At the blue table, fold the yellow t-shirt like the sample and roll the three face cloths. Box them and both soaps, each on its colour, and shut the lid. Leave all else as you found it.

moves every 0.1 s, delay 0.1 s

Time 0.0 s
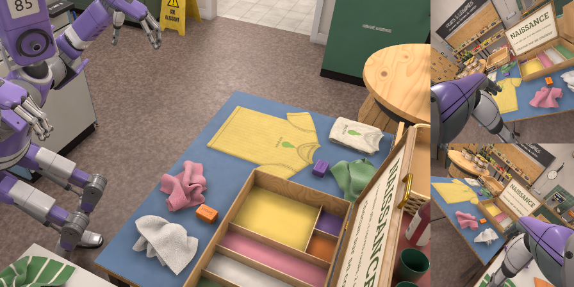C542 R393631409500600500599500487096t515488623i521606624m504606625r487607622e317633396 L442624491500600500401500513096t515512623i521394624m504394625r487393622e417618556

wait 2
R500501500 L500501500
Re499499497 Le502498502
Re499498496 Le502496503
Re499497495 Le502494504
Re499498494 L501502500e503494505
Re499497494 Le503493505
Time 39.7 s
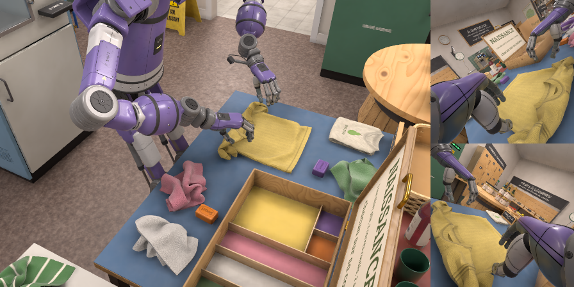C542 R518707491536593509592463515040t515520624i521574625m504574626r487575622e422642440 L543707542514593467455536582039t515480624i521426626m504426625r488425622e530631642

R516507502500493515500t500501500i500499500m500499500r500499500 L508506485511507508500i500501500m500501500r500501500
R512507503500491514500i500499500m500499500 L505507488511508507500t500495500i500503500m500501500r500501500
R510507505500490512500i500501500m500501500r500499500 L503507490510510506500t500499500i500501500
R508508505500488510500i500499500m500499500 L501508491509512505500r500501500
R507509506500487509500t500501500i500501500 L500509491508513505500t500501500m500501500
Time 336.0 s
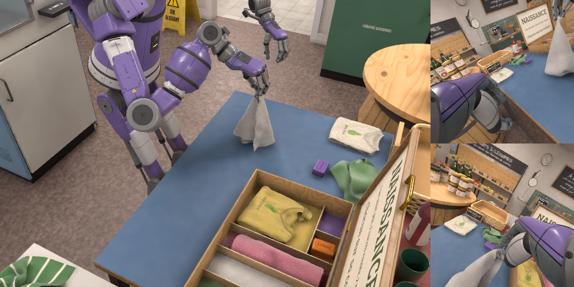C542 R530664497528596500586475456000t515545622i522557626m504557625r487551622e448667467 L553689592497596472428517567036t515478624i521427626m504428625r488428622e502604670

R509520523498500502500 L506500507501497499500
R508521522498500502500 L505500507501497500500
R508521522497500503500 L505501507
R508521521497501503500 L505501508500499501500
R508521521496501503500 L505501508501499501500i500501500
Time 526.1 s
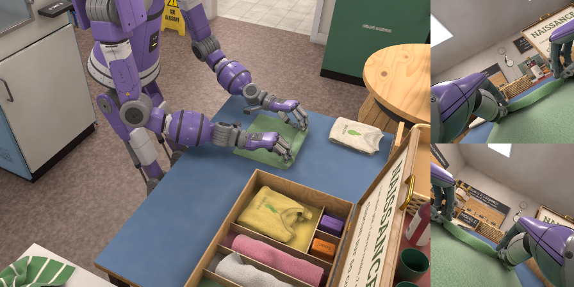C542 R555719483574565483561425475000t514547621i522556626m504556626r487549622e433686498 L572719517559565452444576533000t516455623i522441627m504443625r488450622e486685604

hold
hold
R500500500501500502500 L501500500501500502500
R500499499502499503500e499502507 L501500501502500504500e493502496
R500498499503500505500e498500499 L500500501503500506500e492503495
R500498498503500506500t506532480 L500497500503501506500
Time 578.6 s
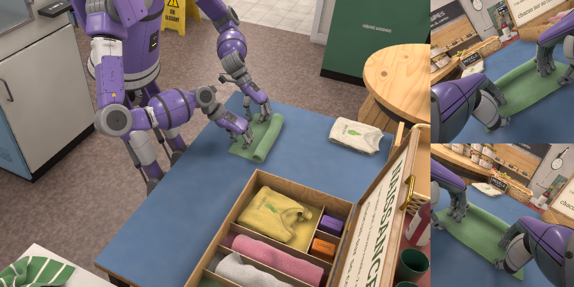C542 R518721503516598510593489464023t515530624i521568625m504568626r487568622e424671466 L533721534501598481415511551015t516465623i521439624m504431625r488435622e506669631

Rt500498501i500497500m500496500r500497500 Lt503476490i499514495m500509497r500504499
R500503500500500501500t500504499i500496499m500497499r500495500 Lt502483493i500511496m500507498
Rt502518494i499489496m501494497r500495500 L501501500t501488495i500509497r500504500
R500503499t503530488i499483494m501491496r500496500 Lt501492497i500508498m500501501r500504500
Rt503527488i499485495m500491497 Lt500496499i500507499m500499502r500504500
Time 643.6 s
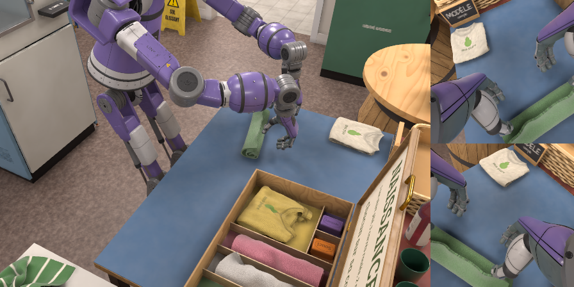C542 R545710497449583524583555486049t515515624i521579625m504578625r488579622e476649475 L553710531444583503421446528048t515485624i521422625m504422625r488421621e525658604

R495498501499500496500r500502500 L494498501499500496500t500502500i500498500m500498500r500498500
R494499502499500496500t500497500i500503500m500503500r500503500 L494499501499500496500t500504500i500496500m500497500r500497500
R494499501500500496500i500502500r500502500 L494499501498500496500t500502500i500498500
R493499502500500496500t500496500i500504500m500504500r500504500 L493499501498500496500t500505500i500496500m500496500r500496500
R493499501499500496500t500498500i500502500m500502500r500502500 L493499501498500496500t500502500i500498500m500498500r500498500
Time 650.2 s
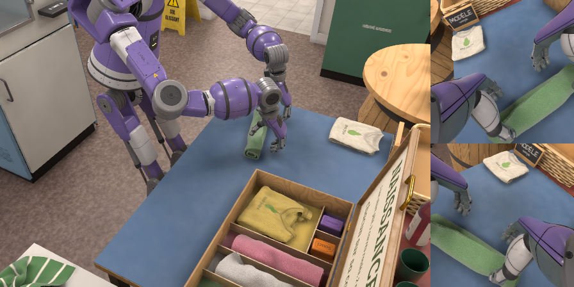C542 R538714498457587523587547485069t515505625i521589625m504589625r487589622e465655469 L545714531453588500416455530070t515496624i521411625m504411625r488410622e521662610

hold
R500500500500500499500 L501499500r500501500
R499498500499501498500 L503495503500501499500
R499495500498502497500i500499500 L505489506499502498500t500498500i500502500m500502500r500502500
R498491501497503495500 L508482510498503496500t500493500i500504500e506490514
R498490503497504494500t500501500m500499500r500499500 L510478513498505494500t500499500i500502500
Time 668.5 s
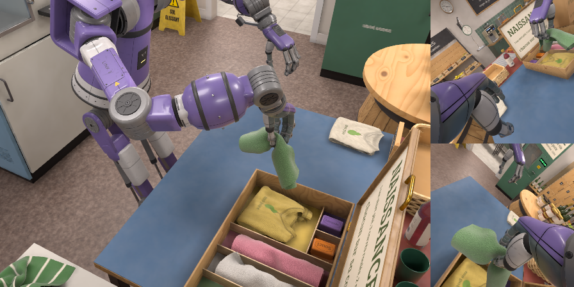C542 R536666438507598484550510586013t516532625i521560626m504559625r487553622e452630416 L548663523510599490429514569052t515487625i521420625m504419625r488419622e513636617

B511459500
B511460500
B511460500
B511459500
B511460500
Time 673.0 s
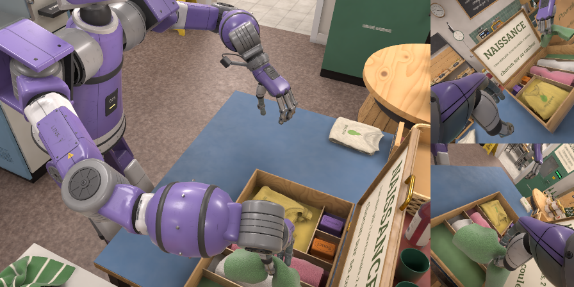C542 R527672354516597481528514595013t516532625i521560626m504559625r487553622e447627361 L537663464510599490429514569052t515487625i521420625m504419625r488419622e502636559

hold
hold
hold
hold
hold
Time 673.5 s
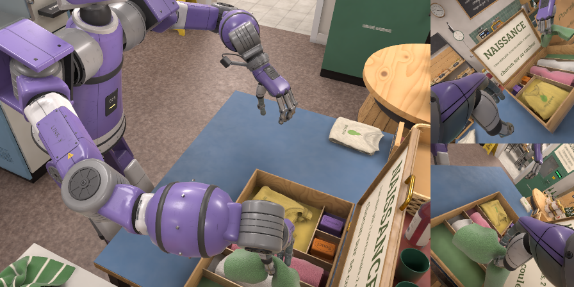C542 R527672354516597481528514595013t516532625i521560626m504559625r487553622e447627361 L537663464510599490429514569052t515487625i521420625m504419625r488419622e502636559

R498506502
R497513504
R496517504
R496516504
R496515503499500500500
R497514502
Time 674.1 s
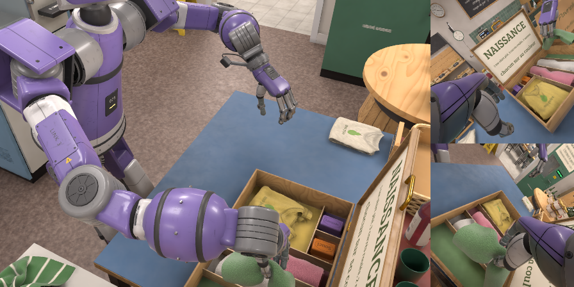C542 R525678356516597480528515595013t516532625i521560626m504559625r487553622e444632360 L537664464510599490429514569052t515487625i521420625m504419625r488419622e502636559

R499513502
R499513501
R500512500499499501500
R500512498
R500510498
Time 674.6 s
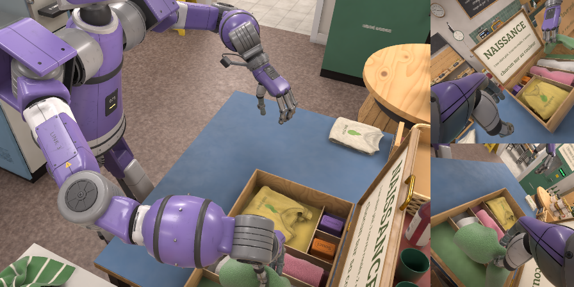C542 R524685356516597479527516595013t516532625i521560626m504559625r487552622e444634361 L537664464510599490429514569052t515487625i521420625m504419625r488419622e502636559

R499511497500500501500
R500510497
R500510496499499501500
R499509496
R499509497499499501500
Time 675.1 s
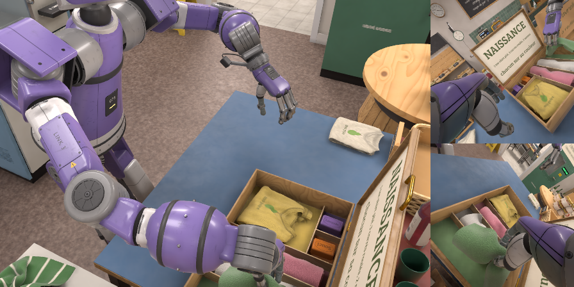C542 R524690355514597479526517595013t516532625i521560626m504559625r487552622e445635363 L537663464510599490429514569052t515487625i521420625m504419625r488419622e502636559

R498509497
R498509498
R498509497499499501500
R498508497
R498507498
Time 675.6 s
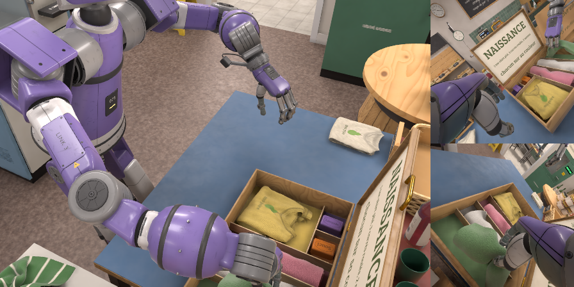C542 R523695353513597478525519595013t516532625i521560626m504559625r487552622e447637364 L537663464510599490429514569052t515487625i521420625m504419625r488419622e502636559

R498507498500500501500
hold
R500501500
hold
hold
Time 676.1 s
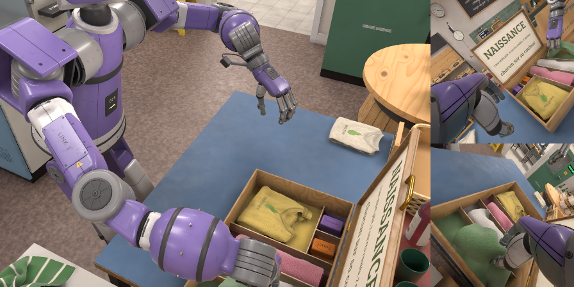C542 R523697353512597478524519595013t516532625i521560626m504559625r487552622e447637365 L537663464510599490429514569052t515487625i521420625m504419625r488419622e502636559

hold
hold
hold
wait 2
R499504500499500501500
R498508500
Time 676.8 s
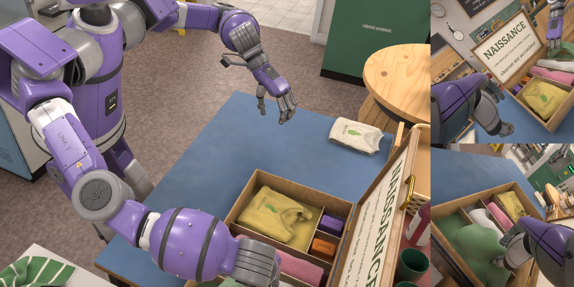C542 R523697352512597478524519595013t516532625i521560626m504559625r487552622e447637365 L537663464510599490429514569052t515487625i521420625m504419625r488419622e502636559

R498511501499500501500
R498511500499501501500e498501499
R498510501e498501499
R497509500499501501500e498502500
R497509501
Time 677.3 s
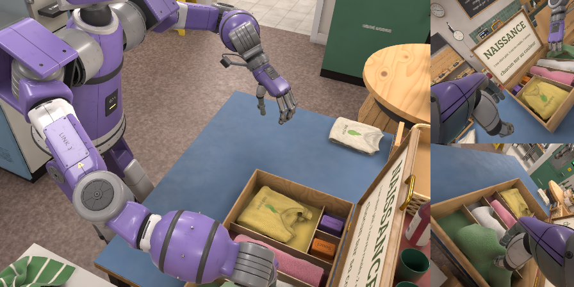C542 R521702353510596476525521595013t516532625i521560626m504558625r487552622e447638365 L537664464510599490429514569052t515487625i521420625m504419625r488419622e502636559

R497510501499501501500
R497510501499501501500
R497509500499501502500
R497509500
R497508500500501501500
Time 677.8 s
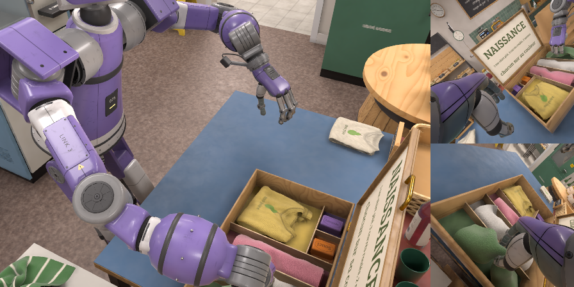C542 R520707353508596474526523594013t516532625i521560626m504558625r487552622e446640366 L537664464510599490429514569052t515487625i521420625m504419625r488419622e502636559

R497508501500501501500
R497508501499501502500
R497508501
R498508501500501501500
R498507500
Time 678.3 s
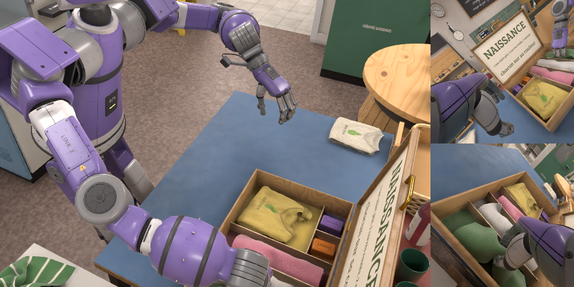C542 R518711353505596473527524593013t516532625i521560626m504558625r487552622e446642366 L537663464510599490429514569052t515487625i521420625m504419625r488419622e502636559

R498507500500501501500
R499506500500501501500
R499506501500501501500
hold
Rm500500501
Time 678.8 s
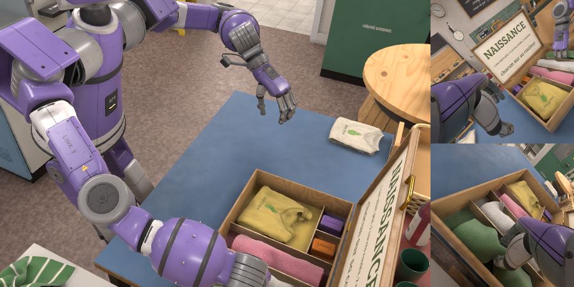C542 R517714353504596474528524593012t516531625i521559626m504557624r487552622e447643368 L537663464510599490429514569052t515487625i521420625m504419625r488419622e502636559

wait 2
R500502500
Rt499504499i500499500m500502501r500502500
Rt499502499i500501500m500505501r500507500
Rt499501499i500502500m500506501r500509500
Ri500502500m500507501r500508500
Ri500502499m500508501
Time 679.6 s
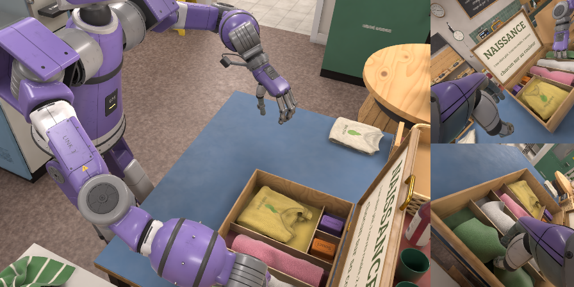C542 R517715353503596474529524593014t516530625i521561626m504556624r487560622e447643368 L537663464510599490429514569052t515487625i521420625m504419625r488419622e502636559

Rt499502499m500509501
Rt499502499m500509502
Rt499500499i500502500m501512503r500502500
Rt498500499m501513503
R500501502t498498499i500503500m501515503r500503500
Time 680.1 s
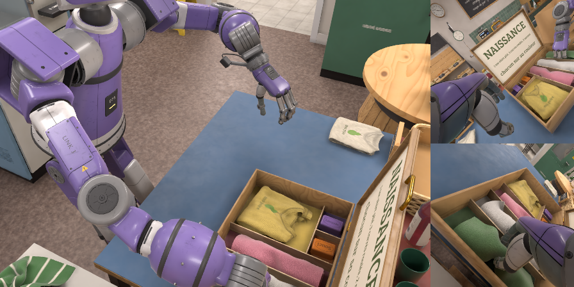C542 R517715352503596474529524593016t515530624i521564625m504559623r487564622e447643368 L537663464510599490429514569052t515487625i521420625m504419625r488419622e502636559

Rt499498500i500502500m500516504
Rt499497500i500502500m500518504r500503500
Rt500497501m500519504
R501501504501499501500t501497500i500503500m500521503r500503500
R501501504t501498500m500522503
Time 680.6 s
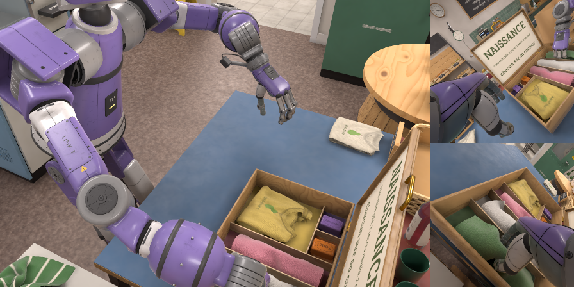C542 R517714351503596474529524593025t514526624i521567625m504564624r487568622e447643367 L537663464510599490429514569052t515487625i521420625m504419625r488419622e502636559

R501501505501499500500t500498500i500503500m500522502r500502500
R501500505t500498500m500522502r500502500
Rt500495501i500503500m500524502r500503500
R502499505t501493501m500524502
R502499505501499500500t501492501m500525502r500502500
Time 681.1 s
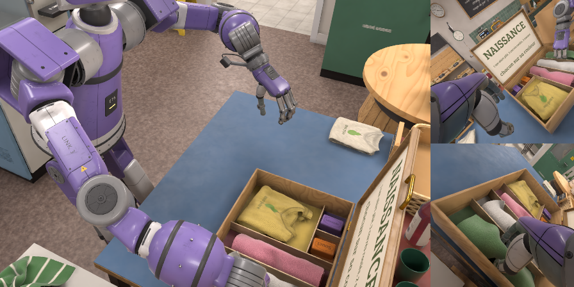C542 R517714351503597475529523593028t515527624i521571625m504568624r487572622e447643367 L537663464510599490429514569052t515487625i521420625m504419625r488419622e502636559

R502498505t501489500i500502500m499527501r500503500
R502497505t501489501m499526502r500501500
R502495506502500500500t501484501i500503501m499530501r500503500
R501496504i500501500r500501500
R501496503501500500500t501486500i500503500m499523500r500504500
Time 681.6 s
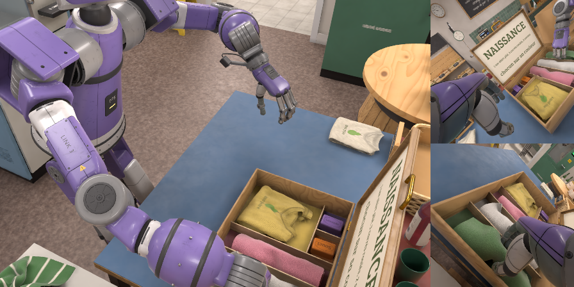C542 R517712353504597477530521593043t515519625i521575626m504580625r487575622e447642367 L537663464510599490429514569052t515487625i521420625m504419625r488419622e502636559

R501493503501500500500m499521500
R502489504502501499500t501485499i500504500m499522500r500503500
R501488504502502499500t500491499i500502500m500516500
R500487501503503499500t500494499i500502500m501489500r500502500
R500485501503503499500t500501500i500498500m501500500r500505500
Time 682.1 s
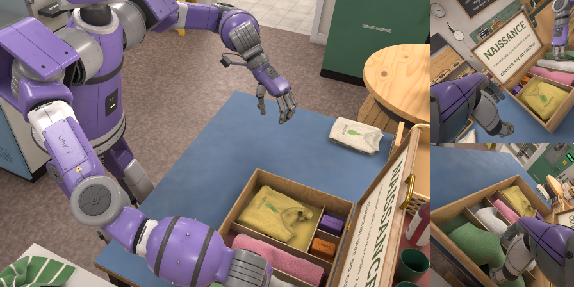C542 R518707354504598479532519593066t515508624i521579625m503601625r487579622e445642365 L537663465510599490429514569052t515487625i521420625m504419625r488419622e502636559

R499482502503503499500t501519499i499489499m500497500r500504500
R500480504503504499500t501530496i499484497m500497500r500502500
R500478506503507499500t503538490i499480495m500488500r500499500
R500477507504511499500t499490501i500510501m500497500r500496500
R499476509504513499500m500496500e482494488
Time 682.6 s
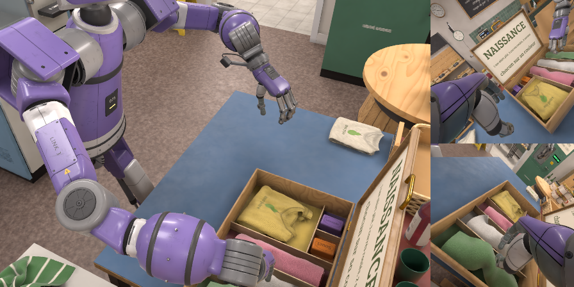C542 R518697356504599484541513590018t517541618i520560622m504588625r487582622e440640361 L537663464510599490429514569052t515487625i521420625m504419625r488419622e502636559

R499474510504513498500t498478505i501514503m500489500r500497500
R499472512505513498500i501504501m500489500
R498472513505513499500i500501500
R499482509503508499500
hold
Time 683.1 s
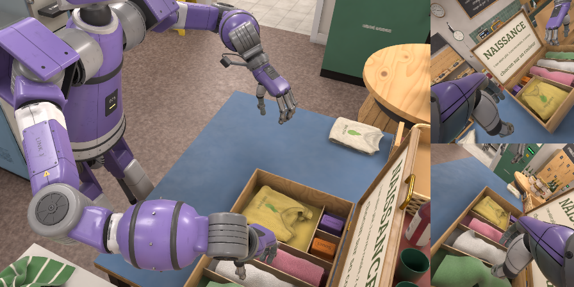C542 R517683362504599490561506579047t515516625i521578625m504578626r487579622e430637355 L537663464510599490429514569052t515487625i521420625m504419625r488419622e502636559

R500500501
hold
R500499500
R501494502501503500500 L500500502
R503487504502506499500t500501500r500499500 L500500503
R505478506503509497500i500499500m500499500 L499499506
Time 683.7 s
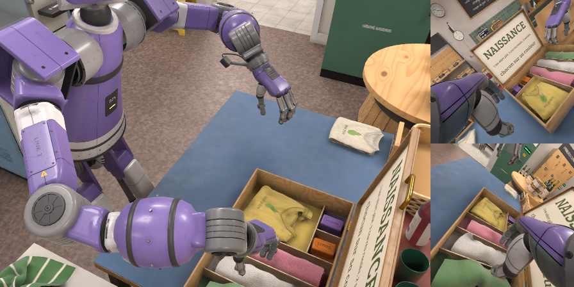C542 R517682363504600491563505578047t515516625i521578625m504578625r487579622e430637355 L537663465510599490429514569052t515487625i521420625m504419625r488419622e502635559

R506473508504512496500 L499499507
R507470509504513496500 L499499508
R509470509504514496500t500501500r500499500 L500500508
R510470508504513496500i500499500m500499500 L500500508
R510471509504514496500i501500500r500499500 L500499508
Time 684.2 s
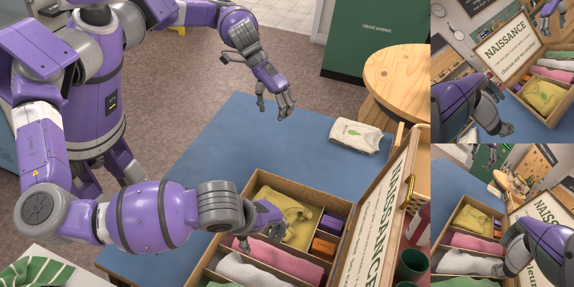C542 R521667367509600496579495561045t515517625i521577625m504577625r487577622e427633353 L536663469510599490429514569052t515487625i521420625m504419625r488419622e499632564

R511471509505514496500t500505500i500497500m500498500e500490497 L500499508
R511471508505514496500t500501500i500499500m500499500r500499500 L500500509
R512472507504514496500 L500500509
R512474507504513496500t500499500i500499500m500499500r500499500 L499500508
R513474508503513495500 L499499508
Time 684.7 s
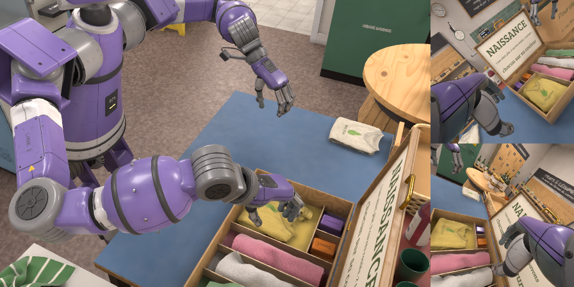C542 R527652372515599501591486539042t515519625i521575625m504575625r487576622e429629352 L536663473510599490429514569052t515487625i521420625m504419625r488419622e496627568

R513474508503513494500t500501500r500499500 L499500508
R514474507502514494500 L500500508
R516475506501513494500r500499500 L500500508500501500500
R518476505501513493500m500499500r500499500 L500500508
R519477505501513493500t500501500r500499500 L500500509
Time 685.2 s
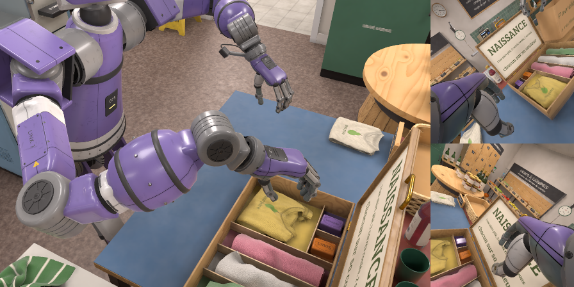C542 R534640375524597501595476518040t515519625i521574625m504574625r487575622e432627353 L536663476510599490430514569052t515487625i521420625m504419625r488419622e493623571

R520477504501513493500i500499500r500499500 L499500509
R522477504500513493500i500499500r500499500 L499500508500501500500
R524478502500513493500t500501500i500499500m500499500 L500500508
R525479501501514493500r500499500 L500501509500501500500
R525482500501513494500t500506499i500497500m500498500 L500500508500501500500
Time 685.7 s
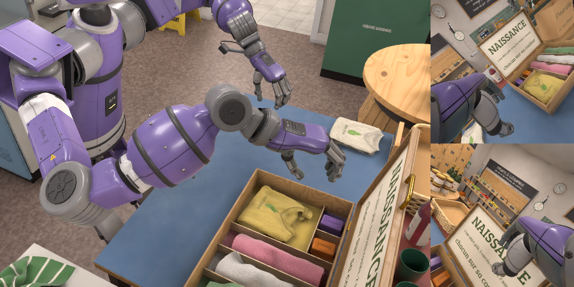C542 R546627377537593495593463493038t515520625i521573625m504573625r487574622e444623358 L536663481510599490430514570052t515487625i521420625m504419625r488419622e489615575

R526482500500513493500t500501500i501500500m500499500r500499500 L500500508
R529483498499513493500i500499500 L500500509500501500500
R531485495498513494500t500499500m500499500r500499500e525489518 L500500509500502500500
R534487493498513494500e526487521 L500500509500502500500
R536488491498512494500 L500500509500502500500
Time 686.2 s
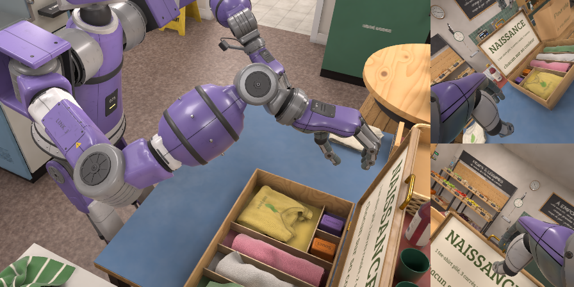C542 R560619376544589486585454474035t515522624i521572625m504572625r487572622e454620365 L535663485510599490432514572052t515487625i521420625m504419625r488419622e486610577

R532492492498510495500 L500500507
R524495493498507496500 L500500505500501501500
R514497496498504497500
hold
hold
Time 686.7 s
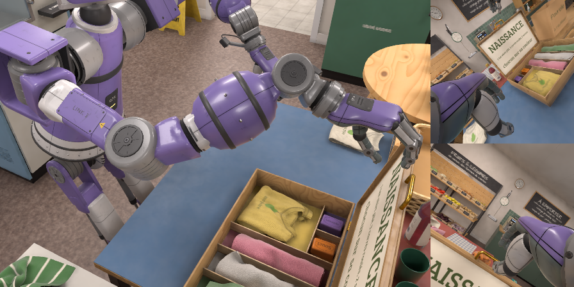C542 R574614372547585477577447463034t515522624i521571625m504571625r487572622e464615375 L535663488509599490434514574052t515487625i521420625m504419625r488419622e484605578

hold
R507506498501500502500t500501500i500499500m500499500r500498500
R514511495502500503500t500506499i500497499m500498499r500497500
R517513495502500504500t500502500i500498500m500498500
R516513495502500504500t500506499i500497500m500498500r500498500
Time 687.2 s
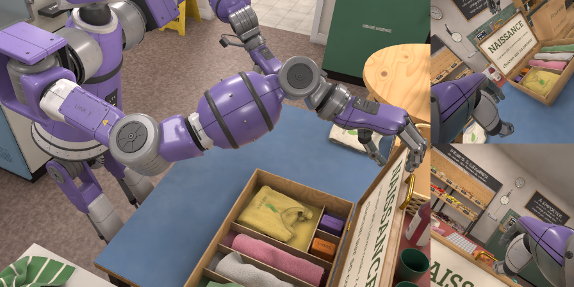C542 R577616371546586478577449462031t515524624i521570625m504570625r487570622e466615378 L535663488509599490434514573052t515487625i521420625m504419625r488419622e484605578

R513511496502500503500t501517495i500490498m500495499
R510510495502500503500t500501500i500498500m500498500r500498500
R508509496502500503500t500503500i500497500m500498500
R507509497501500503500t499492503i500502501r500498500
R506509497501500503500t500501500i500499500
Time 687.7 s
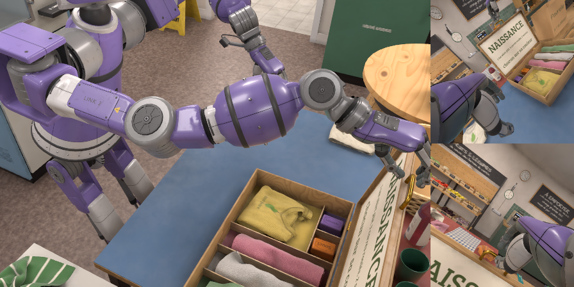C542 R583623369539590481581457460017t515533623i521564625m504566625r487567622e472610387 L535663488509599490434514573052t515487625i521420625m504419625r488419622e484605578

R505508497501500502500t501510497i500494498m500496499r500498500
R504506498t500501500i500500501m499500500
R503506498t500505499i500498500m500499500r500498500
R502506499t500495502i500503501m500501501r500497500
R502506499t500503500i500498499m500499500r500495500
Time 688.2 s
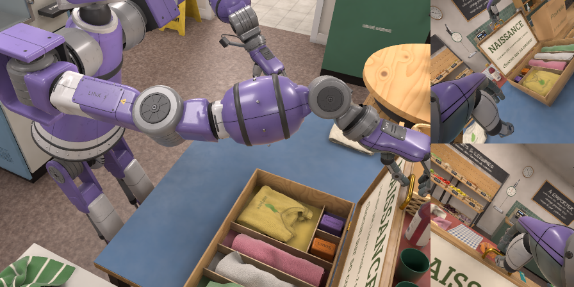C542 R585626368537591482582459460013t515535623i521562625m504564625r487565622e474609391 L535663488509599490434514573052t515487625i521420625m504419625r488419622e484605578

Rt500505499i500497499m500498499r500499500
R500501500500500501500t500496501i500501501m500499500r500502500
hold
hold
Rt500500501i500499500m500498501r500498500
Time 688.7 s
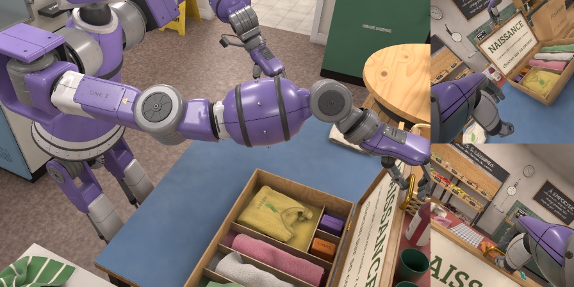C542 R586628368536591482582460460015t515533624i521562625m504563625r487564622e475609392 L535663488509599490434514573052t515487625i521420625m504419625r488419622e484605578

Rt500504499i500497499m500499500
Rt501510497i500493498m500498499r500496500
Rt500501500i500499500m500499500
Rt500506498i500498499m500497499
Rt501513496i500494498m500496499r500499500
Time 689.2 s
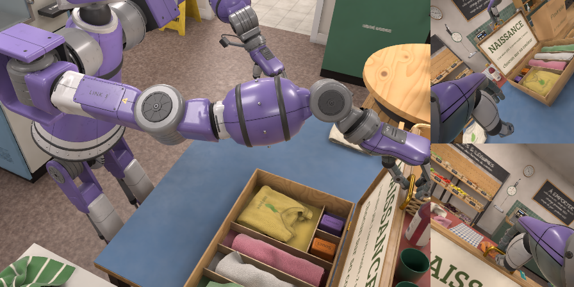C542 R586628368536592482582460460008t516537623i521558624m504561625r487560622e475609392 L535663488509599490434514573052t515487625i521420625m504419625r488419622e484605578

Rt502519493i499490497m500494498r500497500
Rr500497500
Rm500497499r500496500
Rt501515494i500493497r500497500
Rt501516493i500492497m500497499
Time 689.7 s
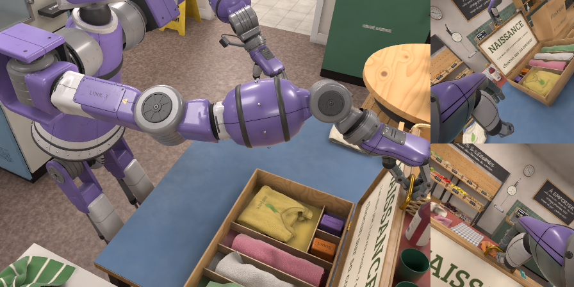C542 R585628368536592482582460460000t516541622i520554624m504555623r487556622e474609391 L535663488509599490434514573052t515487625i521420625m504419625r488419622e484605578

Rr501496498
Rt502517493
hold
Rr500498499
hold
Ri500492497
hold
Ri499492497
R497497502500500499500
R493497504t501517493
R487496507499500498500
R483496509i500491496m501497499
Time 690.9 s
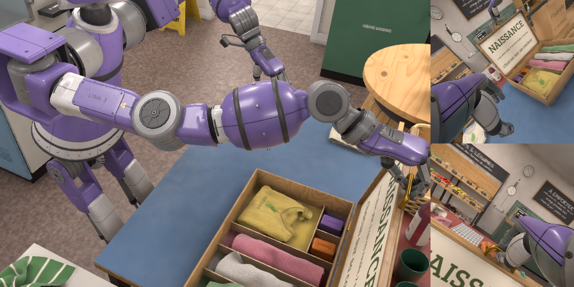C542 R584628369537591482582459460000t516542622i520554624m504555623r488555622e472613386 L535663488509599490434514573052t515487625i521420625m504419625r488419622e484605578

R481497510499500498500e484513476
R481497510499500498500
R480498510499500498500
R480498510
R481498510500500499500
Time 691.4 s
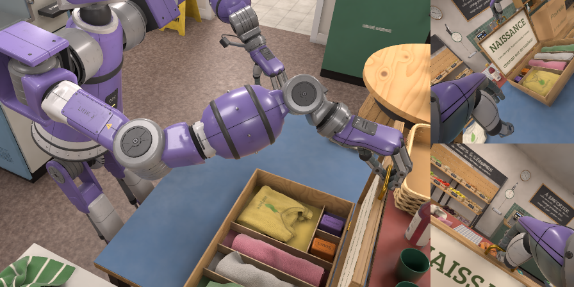C542 R574627374541589480580455461000t516543622i521553624m505554623r488555622e464620376 L535663488509599490434514573052t515487625i521420625m504419625r488419622e484605578

R480497510499500498500
R480498510
R480499510499500498500
R481499510
R480500510499500498500e489505490
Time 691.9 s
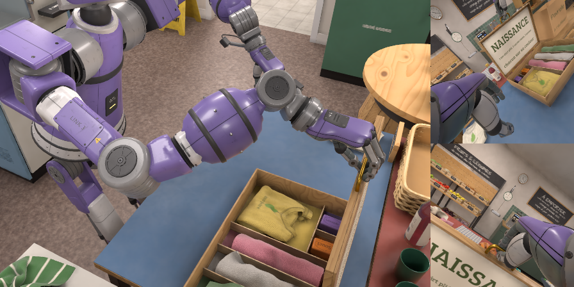C542 R566627378543588479579452462000t516543622i521553624m505554623r488555622e459624371 L535663488509599490434514573052t515487625i521420625m504419625r488419622e484605578

R480500510
R480501510499500499500
R480501510500500499500
R481503509500500498500t502516494
R481503509499500498500
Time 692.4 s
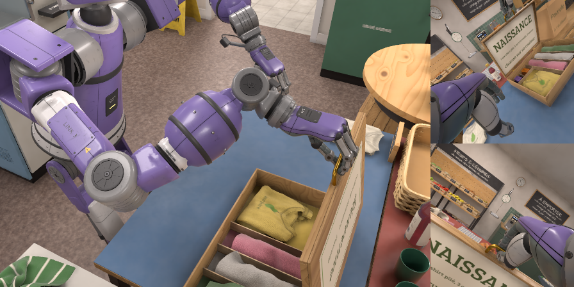C542 R556629383546586478577449462000t516543622i521553624m505553623r488555622e454628367 L535663488509599490434514573052t515487625i521420625m504419625r488419622e484605578

R481504510t502516493i499491496
R480504510499501499500i499490496
R480505510499500498500e490506494
R481506509499500498500e489505494
R481506509e490506495
